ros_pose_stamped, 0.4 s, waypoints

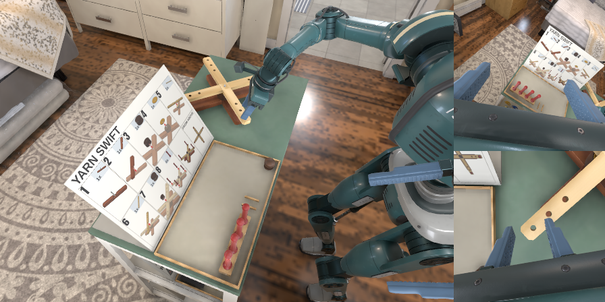R 479 -240 104, 34 -3 -94, -6 -100 1, 45. L 335 298 463, 86 -9 -50, 1 -98 21, 110. Base. Camera 523 434 777, 1 -60 -80, -100 -5 2
right_pose: {position: {x: 0.4791, y: -0.2398, z: 0.1043}, orientation: {x: 0.984, y: -0.031, z: 0.175, w: 0.012}}
right_gripper: {position: 0.0451}
left_pose: {position: {x: 0.3354, y: 0.2981, z: 0.4627}, orientation: {x: 0.863, y: 0.057, z: 0.494, w: 0.086}}
left_gripper: {position: 0.1100}
base: {forward: 0.0000, left: 0.0000, turn_left: 0.000}

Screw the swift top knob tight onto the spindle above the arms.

right_pose: {position: {x: 0.4518, y: -0.1894, z: 0.1009}, orientation: {x: 0.976, y: 0.187, z: 0.113, w: -0.019}}
right_gripper: {position: 0.0481}
